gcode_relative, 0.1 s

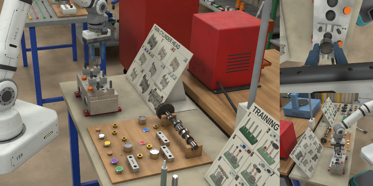R 149 495 199, 0 0 -100, -52 -85 0, 31. Base. Camera 1042 -884 871, -40 80 -46, 89 46 2

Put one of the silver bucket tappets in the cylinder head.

G91 G1 X-11.9 Y7.9 Z-11.2 A0.1 B0.1 C-2.8 S0.0
